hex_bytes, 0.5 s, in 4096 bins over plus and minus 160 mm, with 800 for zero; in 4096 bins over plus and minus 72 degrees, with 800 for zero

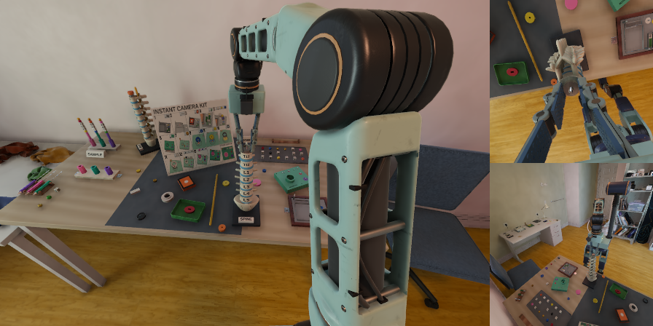R 7 347 518, 1 100 0, 100 -1 -2, 23. Base. Camera 702, 0 63 77, 100 0 0

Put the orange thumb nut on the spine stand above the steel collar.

800800800800800800C15800800800
